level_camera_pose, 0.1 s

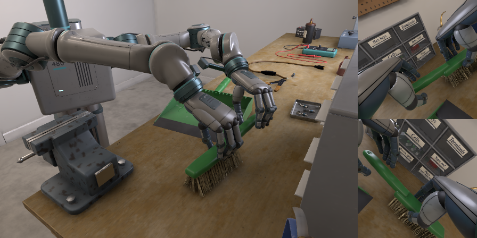R 85 336 454, 9 99 -5, 84 -10 -54, 31, tips 15 20 122, 21 68 123, 4 65 122, -13 62 120, -28 62 108. L 168 327 549, -1 93 -37, -57 30 76, 42, tips 15 -18 122, 21 -77 123, 4 -75 123, -13 -75 120, -27 -74 108. Camera 395, -2 50 87, 100 3 0
R521584363509599495584490446031t500500500i500500500m500500500r500500500l500500500 L542582387499593463443530576042t500500500i500500500m500500500r500500500l500500500

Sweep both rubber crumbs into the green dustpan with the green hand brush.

R521584364509599495584490446017t502524493i500486497m500495498r500496499 L542582387499593463443530576043i500501500m500499501r500498500l500496499
